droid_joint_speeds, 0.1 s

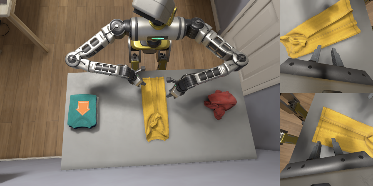R joints 71 59 -84 138 -97 59 -47, 285 -80 880, -1 53 -85, 84 46 28, 35. L joints 94 44 -93 118 -84 71 -55, 385 84 926, 4 -30 -95, -79 57 -21, 34. Torso joints 363. Base. Camera 638 -154 1902, -26 5 -96, 5 100 4

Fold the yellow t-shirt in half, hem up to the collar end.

[-0.07, -0.02, 0.01, 0.04, -0.13, -0.05, 0.51, 0.68, -0.12, 0.16, -0.01, 0.36, -0.10, -0.24, 0.73, 0.69, 0.000, 0.000, 0.000, 0.00]
